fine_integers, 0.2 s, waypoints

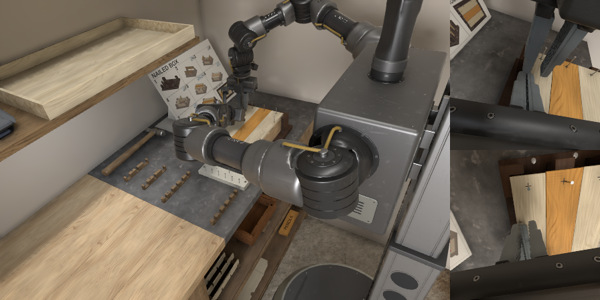R 576 -268 927, 1 1 -100, -99 -16 -1, 14. L 584 -252 901, 14 -87 -48, -99 -16 0, 1. Base. Camera -35 672 1589, 48 -62 -62, -83 -56 -9
57575,-26787,92749,-23810,20350,-49,1356,58358,-25210,90113,17130,-14570,10110,89,0,0,0

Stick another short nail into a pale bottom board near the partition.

57581,-26731,93122,-23837,20367,-24,1356,58368,-25209,89879,17153,-14582,10081,0,0,1,1
